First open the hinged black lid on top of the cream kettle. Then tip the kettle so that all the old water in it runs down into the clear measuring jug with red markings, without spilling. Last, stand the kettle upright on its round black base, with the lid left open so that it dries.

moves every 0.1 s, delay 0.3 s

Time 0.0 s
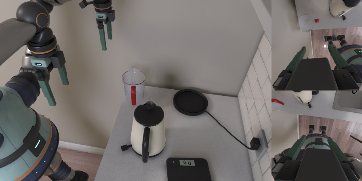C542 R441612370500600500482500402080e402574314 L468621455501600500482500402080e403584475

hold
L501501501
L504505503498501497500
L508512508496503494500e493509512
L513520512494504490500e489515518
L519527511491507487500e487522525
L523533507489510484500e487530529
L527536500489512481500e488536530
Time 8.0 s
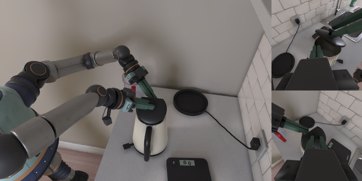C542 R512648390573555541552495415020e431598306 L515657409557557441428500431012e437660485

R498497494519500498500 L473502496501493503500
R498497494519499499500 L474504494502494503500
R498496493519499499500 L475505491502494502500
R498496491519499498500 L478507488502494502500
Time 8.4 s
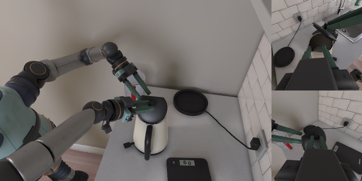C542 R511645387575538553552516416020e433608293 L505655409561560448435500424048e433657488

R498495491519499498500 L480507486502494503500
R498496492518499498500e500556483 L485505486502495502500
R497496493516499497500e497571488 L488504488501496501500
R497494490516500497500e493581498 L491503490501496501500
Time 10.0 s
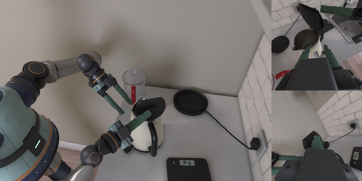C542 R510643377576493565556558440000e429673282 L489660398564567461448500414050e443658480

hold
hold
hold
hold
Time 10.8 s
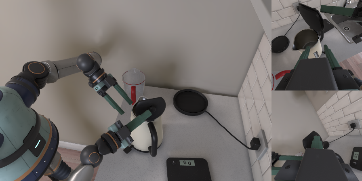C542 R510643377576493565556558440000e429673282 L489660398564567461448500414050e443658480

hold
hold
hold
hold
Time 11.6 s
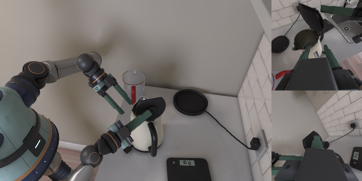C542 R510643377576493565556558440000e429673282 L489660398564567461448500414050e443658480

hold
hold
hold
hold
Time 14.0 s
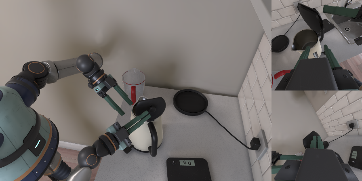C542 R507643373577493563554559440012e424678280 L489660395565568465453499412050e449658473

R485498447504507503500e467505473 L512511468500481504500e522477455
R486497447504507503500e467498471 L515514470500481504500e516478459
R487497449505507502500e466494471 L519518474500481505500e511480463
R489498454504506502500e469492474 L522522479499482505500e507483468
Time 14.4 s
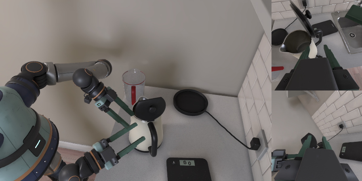C542 R499643352584493555545565439044e410686271 L494663381567572482477497403050e462651452

R493498467503504502500 L523523486499483504500e504489474
R497498479502503501500 L522521493499485503500e502499480
R499499490 L516516497499489502500e501502485
L509511499499493502500
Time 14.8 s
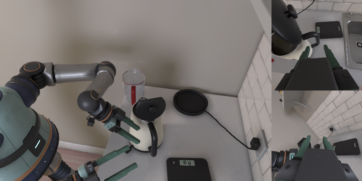C542 R494642330589493546537570439044e397682260 L502672371564577501506496400050e465644437

L505504500
L501501500
hold
hold
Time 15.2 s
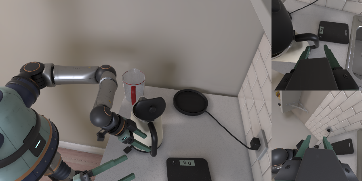C542 R494641326589493544536571439044e395682259 L509678370561579510522496403050e466645432

L503504500
L507509501
L512515502500499500500
L515519502
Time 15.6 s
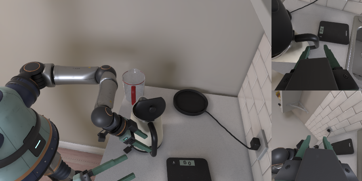C542 R494641327589493544536571439044e395682259 L509678370561579510521495402050e466645433

L517522502
L517521502
L513516502
L508510501
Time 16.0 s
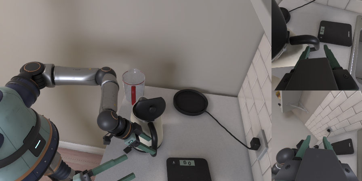C542 R494641327589493544536571439044e395682259 L514685371561579511522496403050e465649433

L504505501
hold
hold
L500500499500500500460
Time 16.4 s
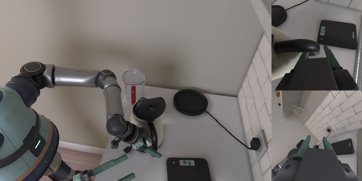C542 R494641327589493544536571439044e395682259 L519692371561579511523496403050e465651433

L500500500500500500460
L500500500500500500460
L500500500500500500460
hold
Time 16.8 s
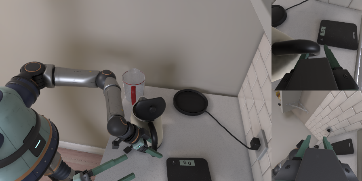C542 R494641327589493544536571439044e395682259 L519692371561579511523496403044e465651433

hold
hold
hold
L500495500
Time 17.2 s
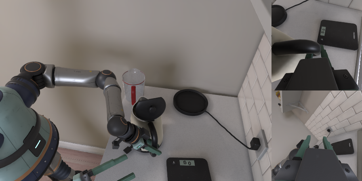C542 R494641327589493544536571439044e395682259 L519692372561578510523495403023e465652433

L501490501
L505480506500498500500
L508472512501496500500
L510471516501494500500
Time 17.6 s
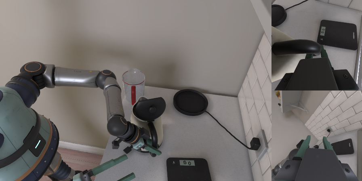C542 R494642327589493544535571439044e395682259 L519692372561579510523494403023e465651434

L510472516500493499500e501484503
L508479514501495499500e501486502
L505487509502497500500e500492501
L502494505e500497498
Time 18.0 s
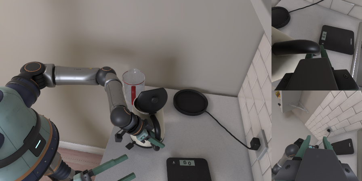C542 R494641327589493544535571439044e395682259 L524682376561579509529488405023e465647437

Le501495495
L498497501
L498496500505500501500
L498496500506500502500
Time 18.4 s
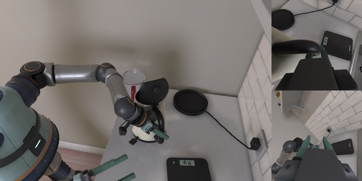C542 R494641327589493544536571439044e395682259 L526678380562578510533486407023e465646439

hold
hold
L498497501504500501500
hold
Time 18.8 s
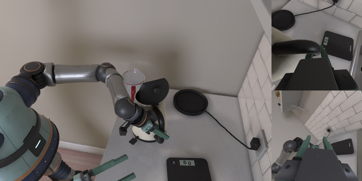C542 R494641327589493544535571439044e395682259 L526678380561578512533488406023e465645437

L499496502
L501493504503498501500
L505488510502496500500
L509483516500495499500
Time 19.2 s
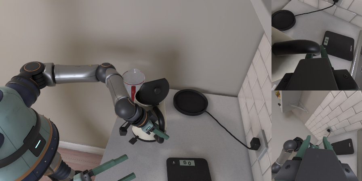C542 R494642327589493544536571439044e395682259 L526678380561578512533488406023e465645437

L513478523498493498500
L517476529497491498500
L518474533496490497500
L518473535495490496500
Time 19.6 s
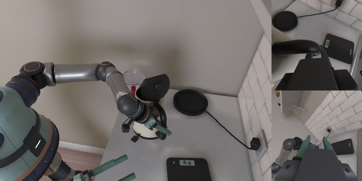C542 R494642327589493544535571439044e395682259 L530674385562578512539483409023e465644441

L518473537494490496500e494493521
L518473538494489495500e493493521
L516475538495489495500e493494519
L514476538494489494500e492495519
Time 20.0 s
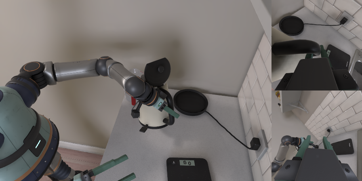C542 R494642327589493544536571439044e395682259 L539664400565575513550470419023e463642450

L513475539493489493500e491497521
L511476539493489493500e491498519
L509477537494489493500e491498517
L507479537494489492500e490500518
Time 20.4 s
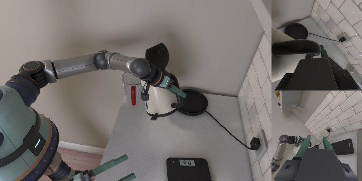C542 R494642327589493544535571439044e395682259 L546654417572568514558452434023e460641459

L505478535493489491500e490501517
L502479534493489491500e490502517
L499481531494489491500e489502517
L496482530494489490500e488501519
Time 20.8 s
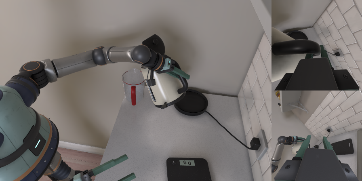C542 R494642327589493544535571439044e395682259 L551645434579558518558435451023e456641467

L493484527493490490500
L491485524494490489500
L489485520494490488500
L487488516495491489500
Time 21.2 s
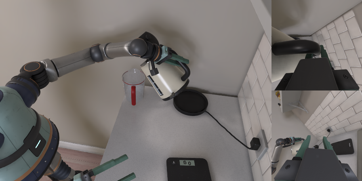C542 R494642327589493544535571439044e395682259 L550639448585546525552421469023e451642475

L487489511497494491500
L489492505499496493500
L493494501501498495500
hold
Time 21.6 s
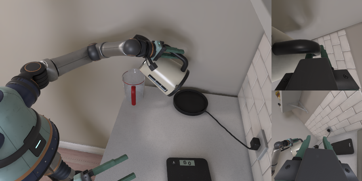C542 R494642327589493544535571439044e395682259 L546634456588533533540410482023e446645480

L498497500500500500500
hold
hold
hold
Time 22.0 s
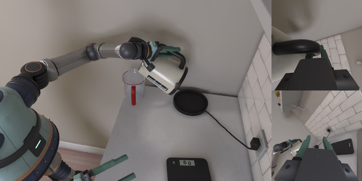C542 R494642327589493544535571439044e395682259 L544633457589528536535408483023e445646481

hold
L498496499
hold
L498496499500500499500
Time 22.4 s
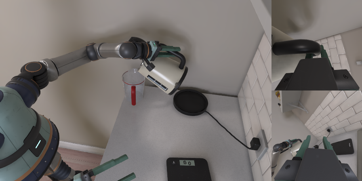C542 R494642327589493544535571439044e395682259 L544633457589528535536408484023e445646481

hold
hold
hold
hold
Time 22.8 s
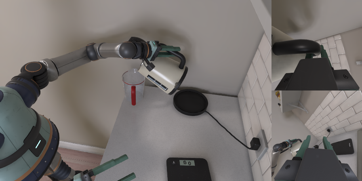C542 R494642327589493544535571439044e395682259 L544633457589527535535408484023e445646481

hold
hold
hold
hold
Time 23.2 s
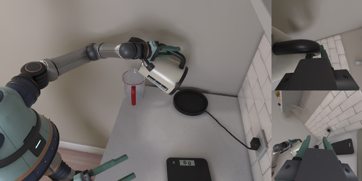C542 R494642327589493544535571439044e395682259 L544633457589527535535408484023e445646481

hold
hold
hold
hold
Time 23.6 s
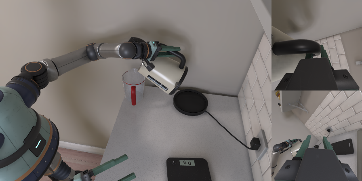C542 R494642327589493544535571439044e395682259 L544633457589527535535408484023e445646481

hold
hold
hold
hold
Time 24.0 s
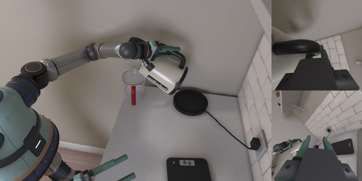C542 R494642327589493544535571439044e395682259 L544633457589527535535408484023e445646481

L496495498501501498500
L493492496502501496500
L489490494503502494500
L487490492504503492500
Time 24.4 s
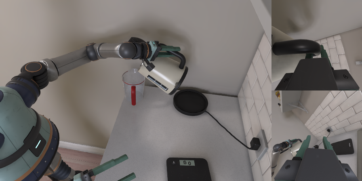C542 R494642327589493544535571439044e395682259 L544633457590527535534407484023e444646481

L486490492504503491500
L487490493504502492500
L488490494504501492500
L489491496503501492500
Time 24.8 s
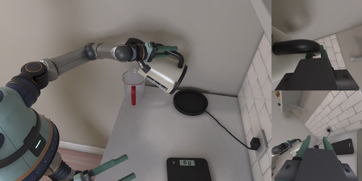C542 R494642327589493544536571439044e395682259 L540630454593516533524405478023e441647484

L490492497503501493500
L490491498502501494500
L491492500501500494500
L491492501500500494500
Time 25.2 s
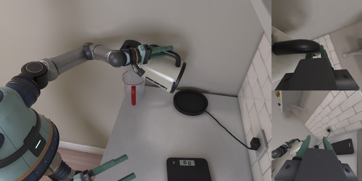C542 R494642327589493544535571439044e395682259 L535627452595504531512404474023e438648487

L492492502500500495500e494497505
L492492502499500495500e493496506
L493492502499500494500
L493493502499500495500
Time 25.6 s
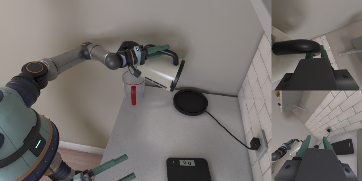C542 R494642327589493544535571439044e395682259 L532625452595497531505404473023e435648489

L492493503500499495500
L492492503500499494500
L492492502499500494500
L492492502499500494500
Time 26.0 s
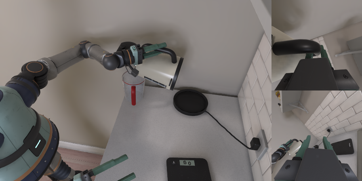C542 R494642327589493544535571439044e395682259 L529624453595492531500403476023e433648490

L492492502500500494500
L492492502499500495500
L492491502499500495500
L492492502499500494500
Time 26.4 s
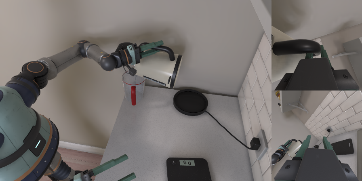C542 R494642327589493544535571439044e395682259 L526622454594486531493403477023e431648492

L492493502499500494500
L492493503499500494500
L492492504499500494500
L491492503499500494500
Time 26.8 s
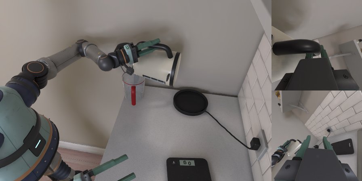C542 R494642327589493544536571439044e395682259 L523620455593481531487403479023e428648493

L492493503498499495500
L492493504498499495500
L492493504498500494500
L492493505498500494500
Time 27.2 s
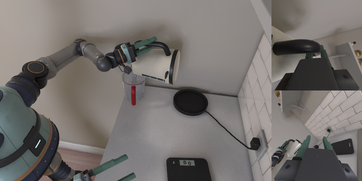C542 R494642327589493544536571439044e395682259 L519618456592476532481404482023e426647495

L492493505498500495500
L492494505497500496500
L491494506496500495500e493503503
L491494507496500494500e492509504
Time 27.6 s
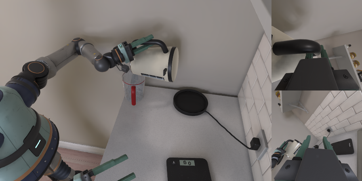C542 R494642327589493544536571439044e395682259 L516616458590472533476404485023e423646496

L491495507497501494500e492515501
L489493508496500493500e492520501
L485493510495499492500e491523501
L484492512495499491500e489523501
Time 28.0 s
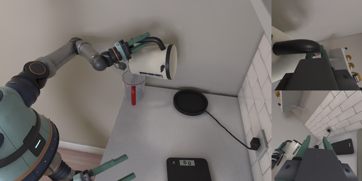C542 R494642327589493544535571439044e395682259 L513616461589470534471405490023e420649497

L486491509496500492500e491522499
L488492507497499493500e493520499
L492493504499499494500e496512499
L496494502e498505500
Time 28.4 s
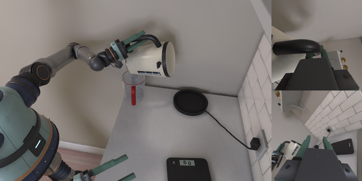C542 R494642327589493544535571439044e395682259 L508615464587464535463407496023e415658498

Le500502500
L498495500499500498500
hold
L499496500
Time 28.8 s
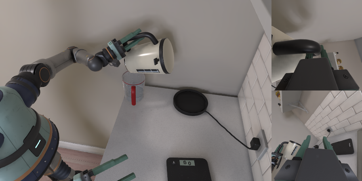C542 R494642327589493544536571439044e395682259 L506614465585462536460408497023e414660497

hold
hold
hold
hold
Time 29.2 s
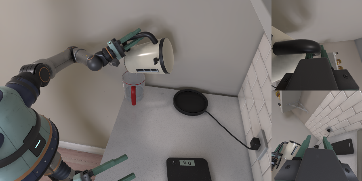C542 R494642327589493544535571439044e395682259 L505613465585462536460408498023e414660497

hold
hold
hold
hold
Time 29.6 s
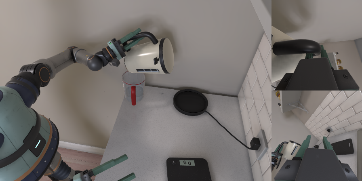C542 R494642327589493544536571439044e395682259 L505613465585462536460408498023e414660497

hold
hold
hold
hold
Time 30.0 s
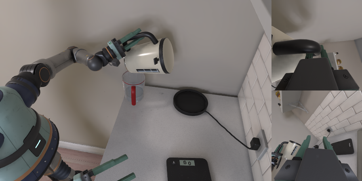C542 R494642327589493544536571439044e395682259 L505613465585462536460408498023e414660497

hold
L503498498501500499500e504506497
L508498495503500501500e510509493
L512500490505499503500e517514489
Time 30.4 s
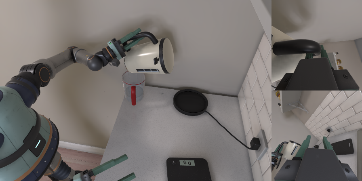C542 R494642327589493544536571439044e395682259 L505613465585462536460408498023e414660497

L514500484507499504500e522519484
L515501480509499504500e523520481
L514501479511499504500e520514484
L513503480511499504500
